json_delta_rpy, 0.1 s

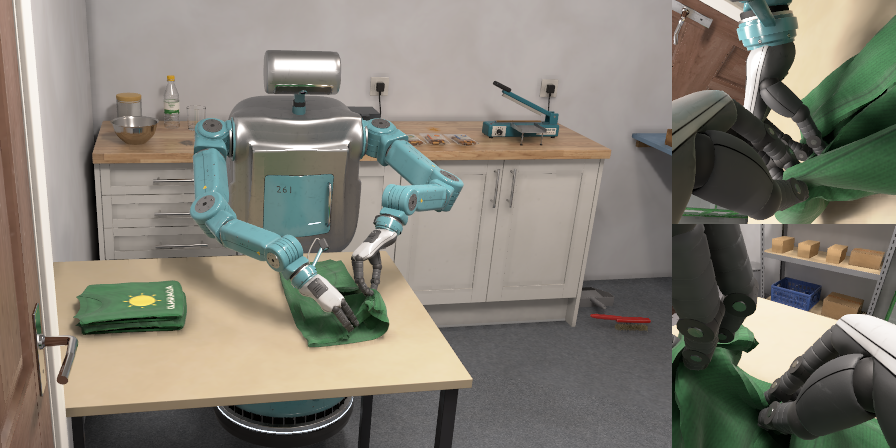R 706 33 30, -6 61 -79, 99 16 5, 0, tips 15 36 126, 21 49 125, 4 48 126. L 670 81 94, 28 9 -96, -44 90 -5, 2, tips 15 -39 124, 21 -56 126, 4 -56 125. Base. Camera 2232 -377 856, -91 22 -35, 21 98 5

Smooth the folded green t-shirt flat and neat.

{"right": {"position": {"x": 1.3, "y": -2.8, "z": -0.8}, "rotation": {"roll": -0.7, "pitch": 0.2, "yaw": 0.3}}, "left": {"grip": 0.01}}
